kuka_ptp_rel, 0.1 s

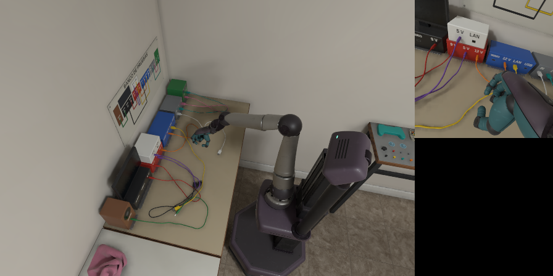R joints 68 20 40 101 29 37 -34, 524 -171 94, 7 37 -93, 98 -19 0, 14, tips 18 26 106, 18 67 108, 6 43 74, -10 40 66, -21 39 60. Torso joints 510. Base. Camera 286 651 1220, 14 -61 -78, -97 -23 0

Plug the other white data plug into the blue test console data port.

PTP_REL {A1 1.37, A2 -0.22, A3 0.34, A4 0.78, A5 0.81, A6 0.17, A7 -1.52}
GRIP(14.0)
